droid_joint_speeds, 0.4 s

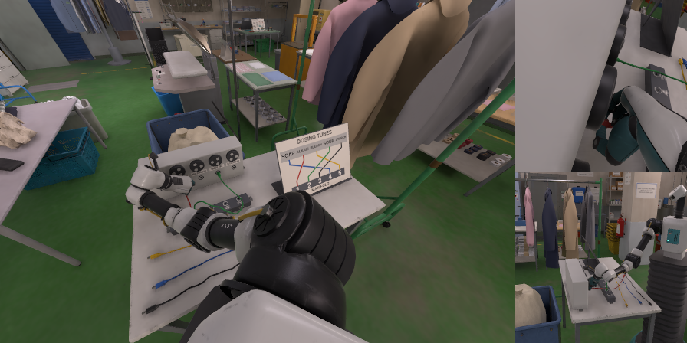R joints 40 8 51 -28 -98 138, 541 -419 882, 33 -16 -93, -72 -68 -14, 1, tips 16 35 106, 18 57 107, 6 45 63, -10 43 56, -22 41 51. Torso joints 408. Base. Head -67 45. Camera 28 -79 1514, 27 -65 -71, -92 -39 1

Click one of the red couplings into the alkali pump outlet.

[0.07, 0.00, -0.13, -0.01, 0.03, 0.04, 1.00, 0.000, 0.000, 0.000, 0.000, 0.000, 0.000, 0.000, 0.000, 0.000, 0.000, 0.000, 0.000, 0.000, 0.000, 0.000, 0.000, 0.000, 0.000, 0.000, 0.00, 0.00]
